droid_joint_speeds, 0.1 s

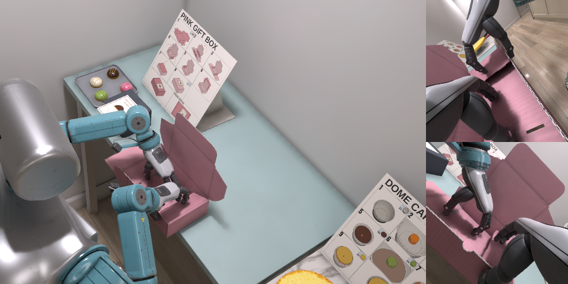R joints 25 5 -49 115 -24 -95 51, 458 -41 57, 19 -3 -98, 97 -13 19, 71, tips 15 2 124, 21 85 126, 4 91 125. L joints 51 16 -44 75 67 -76 -52, 517 53 17, 1 1 -100, -7 100 1, 75, tips 15 -2 125, 21 -92 125, 4 -92 125. Torso joints 290. Base. Camera -206 -610 1319, 55 38 -74, 66 -74 11

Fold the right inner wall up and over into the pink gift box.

[-0.14, 0.49, 0.15, 0.68, 1.12, 0.11, -0.83, 0.36, 0.001, -0.014, -0.003, 0.000, 0.013, -0.004, 0.000, 0.000, 0.000, 0.00, 0.00, -0.01, 0.03, -0.01, 0.00, 0.02, 0.20, 0.000, 0.000, 0.000, 0.000, 0.000, 0.000, 0.000, 0.000, 0.000, 0.000, 0.000, 0.000, 0.00]
